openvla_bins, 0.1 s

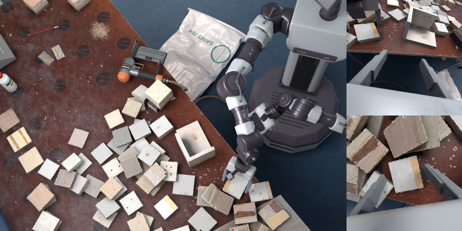R 273 299 1863, -11 68 72, -86 -43 28, 100. L 327 68 1888, -68 56 48, -41 -83 38, 82. Camera 1912, -11 -37 -92

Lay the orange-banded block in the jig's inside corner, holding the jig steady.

128 131 133 128 128 128 244 128 128 128 128 128 128 115
